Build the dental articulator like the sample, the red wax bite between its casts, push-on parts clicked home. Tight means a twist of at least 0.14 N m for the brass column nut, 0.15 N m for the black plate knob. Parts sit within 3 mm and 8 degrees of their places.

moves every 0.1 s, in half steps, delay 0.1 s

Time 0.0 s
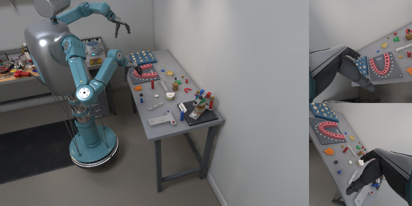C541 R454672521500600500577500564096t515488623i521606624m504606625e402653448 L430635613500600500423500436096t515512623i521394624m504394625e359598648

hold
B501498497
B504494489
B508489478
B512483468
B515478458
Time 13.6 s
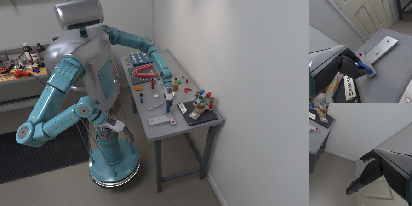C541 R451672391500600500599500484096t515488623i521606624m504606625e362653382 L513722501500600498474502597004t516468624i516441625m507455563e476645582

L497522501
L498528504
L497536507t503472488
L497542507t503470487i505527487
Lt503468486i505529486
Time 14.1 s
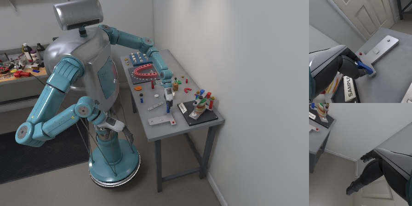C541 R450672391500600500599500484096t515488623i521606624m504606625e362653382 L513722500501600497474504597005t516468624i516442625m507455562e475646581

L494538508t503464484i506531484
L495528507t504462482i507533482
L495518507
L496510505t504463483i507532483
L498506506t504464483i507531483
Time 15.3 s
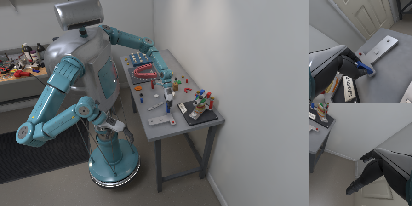C541 R451672391500600500599500484096t515488623i521606624m504606625e362653382 L512722500500600498474502597005t516468624i516441625m507455563e475646582

Lt500501500
L501502503t500502500i500499500
Lt500502500i500499500
L502500501t500506500i500494500m500500502
L500496500i500492500m500503505
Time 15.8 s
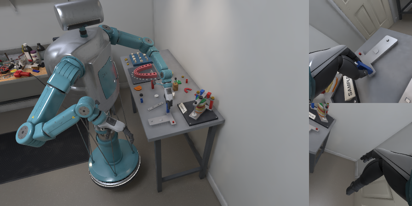C541 R451672391500600500599500484096t515488623i521606624m504606625e362653382 L513722501500600498475502597011t515472624i516437625m507455563e475646582

L500488500i500494500m499501509
L500472500t500501500
L500452500m500499506
L500426500500504500500m500500502e511456520
L496410509500508500500m500500502
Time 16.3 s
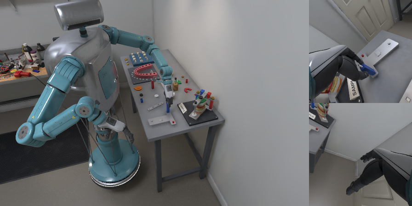C541 R451672391500600500599500484096t515488623i521606624m504606625e362653382 L513712501501600498475502597017t515476624i516431625m506457573e477640585

L486414538500522500500
L475432570502536501500
L465462594502546501500
L462484606500554500500
L460498611500560500500
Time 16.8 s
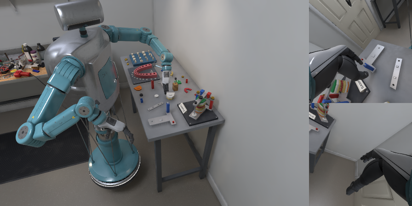C541 R451672391500600500599500484096t515488623i521606624m504606625e362653382 L506697519501600499508501600017t515475624i516431625m506457574e471633600

L459502613502564501500
L459504613502566501500e471488538
L459504613501568503500
L462502612501568503500
L460504611502566501500
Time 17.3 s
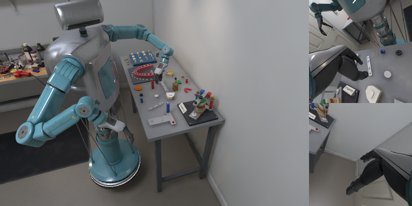C541 R451672391500600500599500484096t515488623i521606624m504606625e362653382 L495697548501600499562500578017t515475624i516431625m506457574e463630611

L459506613502562501500
L460512611502556501500
L465530598502550501500
L470546581502542501500e484502513
L481552551502528501500e497506501
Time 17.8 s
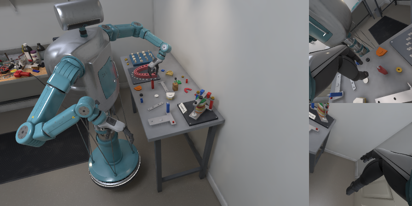C541 R451672391500600500599500484096t515488623i521606624m504606625e362653382 L485702574501600499591500541017t515475624i516431625m506457574e455629618

L493544523502516501500
L497526507502508501500
L499510502
hold
hold
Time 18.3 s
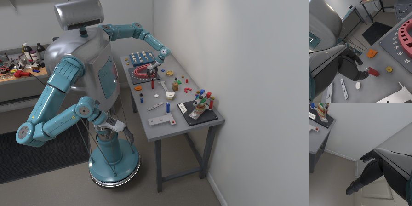C541 R451672391500600500599500484096t515488623i521606624m504606625e362653382 L484708578500600500594500533017t515475624i516431625m506457574e456631617

L498518499500498500500t500499500
L494538500t500494499i500506499
L494550500t500499500i500501500
L498552499t500494499i500506499
L500546500t499502500i499498500
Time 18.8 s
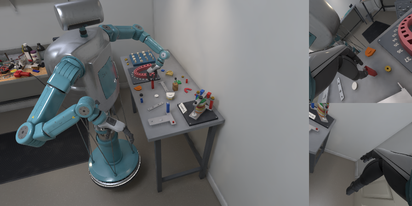C541 R451672391500600500599500484096t515488623i521606624m504606625e362653382 L483718577500600500594500534012t516472624i516434625m506457574e457635614

L500534500
L500518500
hold
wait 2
Lt500496500i500504500
L500500500
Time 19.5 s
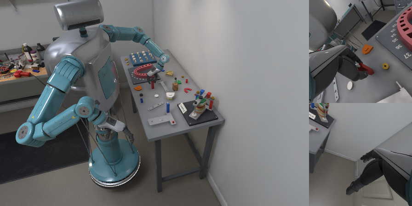C541 R451672391500600500599500484096t515488623i521606624m504606625e362653382 L483722577500600500594500534015t515474624i515432625m506457574e458637613

Lt500496500i500504500
Lt500496500i500504500
Lt500501500i500501500
Lt501489497i502511497m500500499
Lt503475491i505525490m500500497
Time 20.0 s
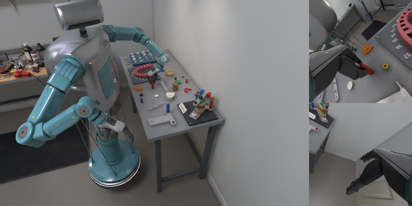C541 R451672391500600500599500484096t515488623i521606624m504606625e362653382 L483722577500600500594500534008t515470624i515437625m506457574e458637613

Lt505464483i507535482
Li504534481m500500497
Lt507467484i501532482m500500497
Lt509471487i503528486m500500497
Lt509476490i503523489m500500497
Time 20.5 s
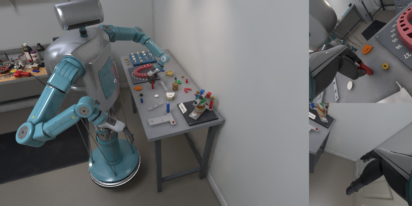C541 R451672391500600500599500484096t515488623i521606624m504606625e362653382 L483722578500600500594500534003t511466623i517441625m506457569e458637613

Lt508481493i502518493m500500497
Lt507486496i501513496m500500497
Lt505489497i500510497m500500497
L500488500500498500500t502493498i501506498m500500497
L500470500t500495499i500505499m500499498
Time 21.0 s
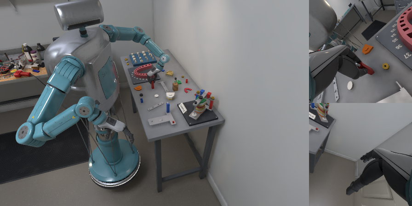C541 R451672391500600500599500484096t515488623i521606624m504606625e362653382 L483722577500600500594500534004t518467624i516440625m506456565e458637613

L500440500500492500500t499496499i500504499
L500412500500484500500t499492498i501508498
L505396489500474500500i501509497
L511394470499468502500t500491498e487456521
L520408441499464502500t500492498
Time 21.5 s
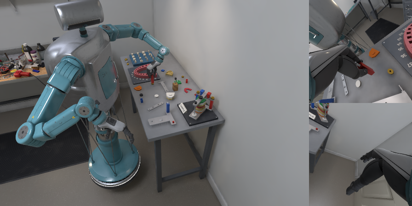C541 R451672391500600500599500484096t515488623i521606624m504606625e362653382 L484702576501600500588499548005t517468624i515439625m506456563e453627620

L530434413499462502500i501508498
L536462394499458502500
L540482389499456502500t500492498i501507498
L540494384497452501500t500493498
L540500384497450501500t500495499i501505499m500500501e542510457
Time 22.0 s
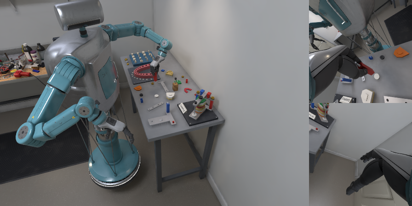C541 R451672391500600500599500484096t515488623i521606624m504606625e362653382 L493689551499600500565500576005t516468624i515439625m506456563e462628612

L540502384497450501500t499496499i500504499m500500502
L542500385500450500500m500500503
L540500384500448500500t499497499i500503499m500500504
L540502384497448501500t500498499e540504441
L540502384497450501500t500498500m500501503
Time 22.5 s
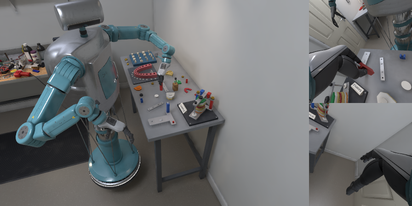C541 R451672391500600500599500484096t515488623i521606624m504606625e362653382 L503689521498600499524501597006t515468624i515438626m506456567e473630598

L543502383500450500500t501497500i501504499m500501503
L542502385500452500500t501493498i501507498m500500501
L542502385498454499500m500499498
L539520391500456500500t500494499i501506499e530498404
L536544398501460498500t500495499i501505499
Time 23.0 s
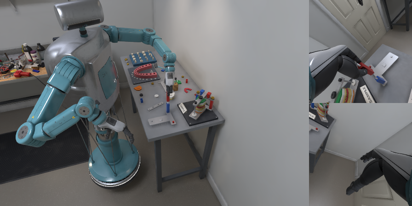C541 R451672391500600500599500484096t515488623i521606624m504606625e362653382 L514690490497600497481502598005t516468624i515439625m507456568e483629576

L530572419501464498500t500493499i501507498m500500499
L520594448498470499500t500495498i500506498
L511594474499476497500t500496499i500504499
L504576491501484498500m500500501
L503550499501490498500t500497499i500503499m500500502
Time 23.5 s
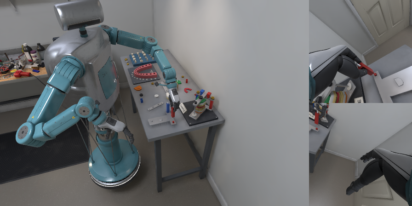C541 R451672391500600500599500484096t515488623i521606624m504606625e362653382 L519709474497600497455502589006t515468624i515439626m507456566e482640560

L502522501m500501503
Li500503499
Lt500498500i500502500m500500503
Lt501495499i501505499m500500501
Lt500494499m500500499
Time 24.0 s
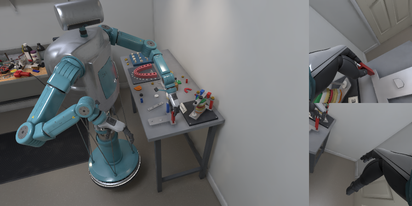C541 R451672391500600500599500484096t515488623i521606624m504606625e362653382 L520713474498600497452502588006t515469625i515438626m507457570e481641559

Lt500495499
L501502503t500496499i500504499
Lt500497499i500503499
Lm500500501
Lt500498499
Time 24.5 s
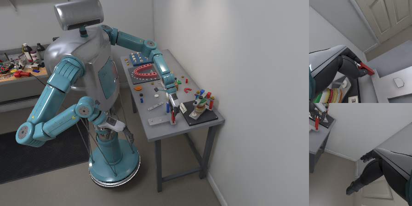C541 R451672391500600500599500484096t515488623i521606624m504606625e362653382 L520714475498600497452502588006t515469625i515439626m507457569e481641559

Li500502499m500500502
L500500500500504500500
L501500498500522500500t500496499i500503499
L502500496498538499500t501493499i501507499
L502502496496530498500t501489497i502511497m500500498
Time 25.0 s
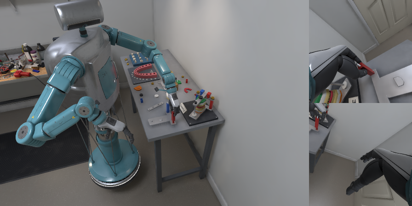C541 R451672391500600500599500484096t515488623i521606624m504606625e362653382 L520714474498600497461502592006t515469624i515439625m507457571e481642558

L500504500t501486496i502513495m500500497
L500510500t501490498i502510497
L500518500t501493498i501507498m500500497
L500522500t501494499i501505499m500500497e498506490
L500520500t500495499i500504499m500499498
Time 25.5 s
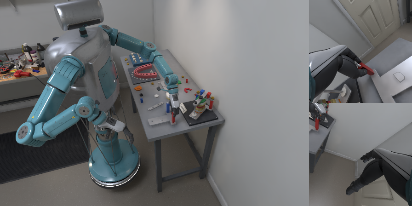C541 R451672391500600500599500484096t515488623i521606624m504606625e362653382 L520717474498600496470503595005t515468624i516439626m507456567e480644556

L500510500t500496499i500504499
Lt500497499i500503499m499500502
Lm499501503
Lt501498499m500501503
L500502500t501496499i501504499m500500503
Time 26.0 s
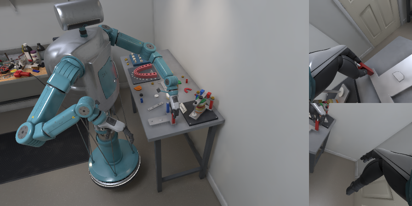C541 R451672391500600500599500484096t515488623i521606624m504606625e362653382 L520719474498600496470503595006t515468624i515439626m506457568e480645556

Lt501488497i502512496
L500502500500502500500t502478493i503521492m500499499
Lt504469486i506530485m500500497
Lt504470487i506530486
L500506500t503472488i505528487m500500497
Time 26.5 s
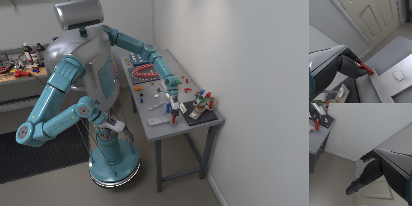C541 R451672391500600500599500484096t515488623i521606624m504606625e362653382 L520719474498600496471503596003t515466624i516440625m506456568e480645555

L499512502t503473489i505527488m500500497
L499520502t503475490i505525489m500500497
L498526504t502478491i503524490m500499497
L498532504t502479492i504522491
L498536504
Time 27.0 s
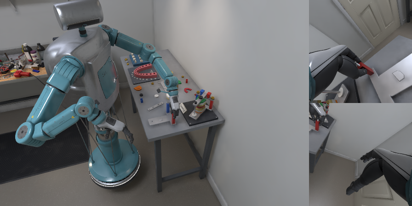C541 R450672391500600500599500484096t515488623i521606624m504606625e362653382 L520720474498600495471504595004t516466624i518440625m507455563e479646555

L497532503t502477491i501523490
L498520504t503475491i504524490
L497512503t503473489i502526488
L493500501t502471488i498528486
L497494501
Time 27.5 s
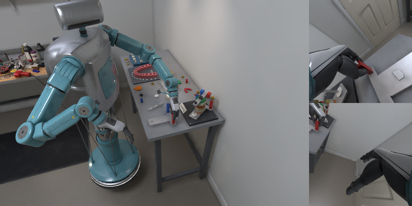C541 R451672391500600500599500484096t515488623i521606624m504606625e362653382 L520721474498600496471503596004t514466624i517440625m507455563e479647555

L500490500
Lt506473489i505527488
L501492498t506474490i505525489
Lt505476491i504524490
Lt505477492i504522491
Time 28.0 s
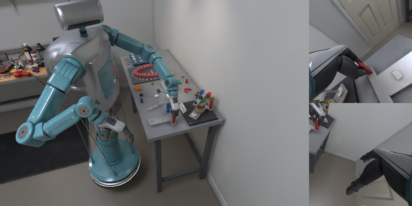C541 R451672391500600500599500484096t515488623i521606624m504606625e362653382 L520720474498600496471503596004t513467624i516440625m507455563e479646555

Lt504478492i503521491
Li501521491
hold
L500500500t505473489i505526488
L500502500t504472488i503527487
L499508502t505471488i504528487
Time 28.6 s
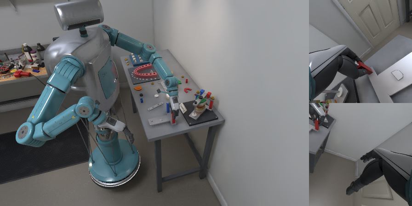C541 R451672391500600500599500484096t515488623i521606624m504606625e362653382 L520720474498600496471503596004t513467624i516440625m507455563e479646555

L499514502
L499520502
L498524504
L498532506t505473489i505527488
L498538506
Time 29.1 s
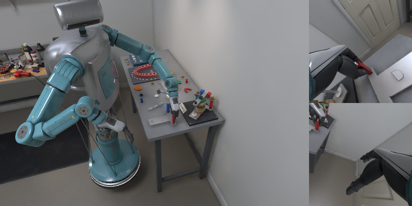C541 R450672391500600500599500484096t515488623i521606624m504606625e362653382 L520722474498600495471504595004t513467624i516441625m507455563e478648554

hold
hold
L503502499500500500500
hold
hold
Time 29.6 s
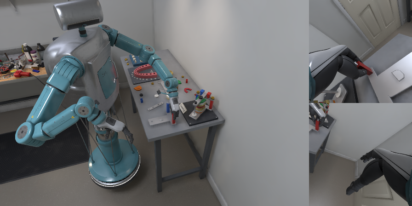C541 R451672391500600500599500484096t515488623i521606624m504606625e362653382 L521722474498600495471505595005t514468624i517442625m507455563e478648554

hold
hold
Lt502484495i502514495
L500504500t500498500i500501500
Lt500501500i500499500
L499504502t500501500i500499500
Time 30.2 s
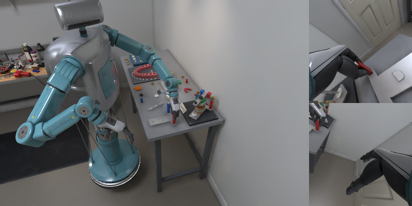C541 R451672391500600500599500484096t515488623i521606624m504606625e362653382 L521722474499600494470505595007t513470625i516440626m507455563e478648554

Lt501502499i500498499
L499502502i500498500
L500496500t501506500i499493500m500500502
L500490500t501504500m500500505
L500474500502500501500m500501505
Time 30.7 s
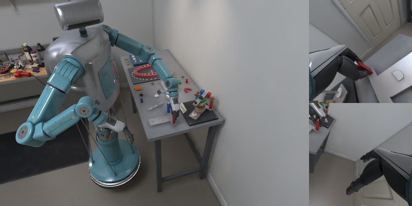C541 R451672391500600500599500484096t515488623i521606624m504606625e362653382 L521721474499600495471505595015t514474624i516434625m507455565e479648554

L500454500m500501507
L501430498505500498500m500500504
L500416500508500497500m500499503e523438516
L498422499507500499500m500500502
L500442500504500500500m500500502
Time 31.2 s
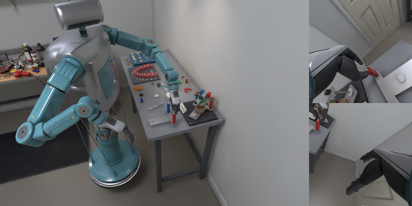C541 R451672391500600500599500484096t515488623i521606624m504606625e362653382 L521704474500600499470501596016t515475624i516432625m507456571e483636559

L500472500
L500490500m500500502
hold
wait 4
L501502498
hold
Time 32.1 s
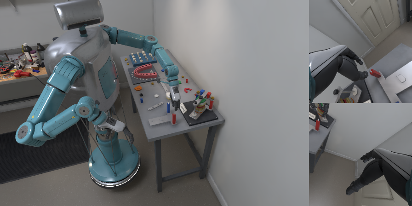C541 R451672391500600500599500484096t515488623i521606624m504606625e362653382 L521700474500600500471500596016t515475624i516432625m507456574e484634559

hold
hold
B499496503
B497485513
B495470526
B494456537
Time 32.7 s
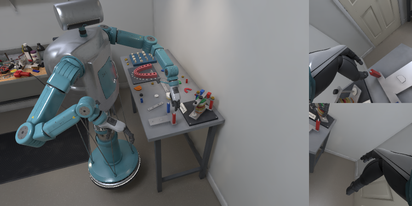C541 R452672390500600500599500487096t515488623i521606624m504606625e364653375 L520700474500600500468500595016t515475624i516432625m507456574e479634556

B493448544
L499500497 B492445546
L500500500 B492448544
B494457537
B496470527
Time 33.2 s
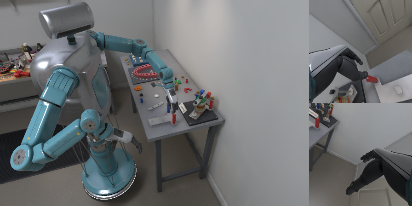C541 R462672373500600500600500503096t515488623i521606624m504606625e378653346 L515700467500600500453500588016t515475624i516432625m507456574e462634543

B498485513
hold
hold
hold
hold
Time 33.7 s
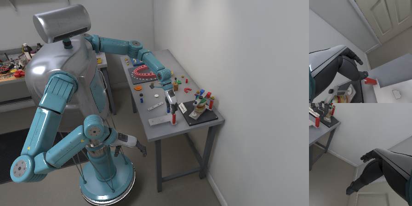C541 R465672371500600500600500507096t515488623i521606624m504606625e380653342 L515700466500600500450500587016t515475624i516432625m507456574e460634541

hold
hold
L486506518t500502501i499498500
L471512538500502500500
L453522565500504500500i500498500
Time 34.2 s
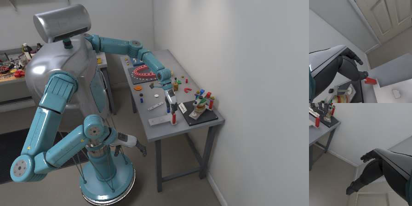C541 R465672370500600500600500507096t515488623i521606624m504606625e380653342 L513701468500600500450500587018t515476624i515431626m507456574e459634546

L439528583500506500500
L430532594500508500500
L427532597500510500500e446500592
L426532599499512502500
L427532597499512502500
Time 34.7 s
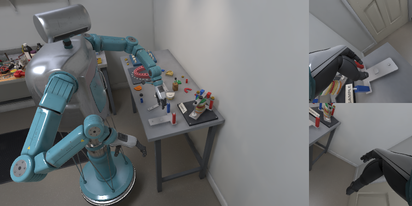C541 R465672370500600500600500507096t515488623i521606624m504606625e380653342 L496708491501600500456500590019t515477625i515430626m507456574e445635570

L426534599501512503500
L426532599502512501500
L427532597500510500500
L427534597499510502500
L430532594501510503500
